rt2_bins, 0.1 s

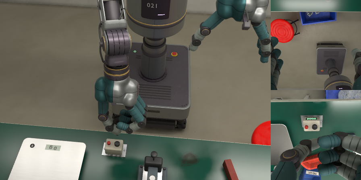R 931 -92 912, 26 0 -97, 1 100 0, 0, tips 0 0 232, 37 17 174, 0 18 173, -37 17 174. L 721 278 1158, 0 0 -100, 0 -100 0, 202, tips 0 120 232, 37 -117 234, 0 -117 234, -37 -117 234. Camera 1573 46 1874, -65 -7 -75, -10 99 0

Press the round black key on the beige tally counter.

0 129 127 115 128 128 128 255 128 128 128 128 128 128 128 128 128 128 128 128 128 128 128 128 128 128 0 128 128 128 128 128 128 128 128 128 128 128 128
